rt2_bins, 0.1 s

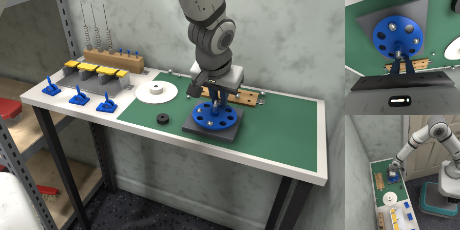R 639 150 803, 36 14 -92, -35 94 0, 14. Camera 189 -224 1192, 49 63 -60, 78 -63 -2

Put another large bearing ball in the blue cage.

0 128 128 128 128 128 128 187
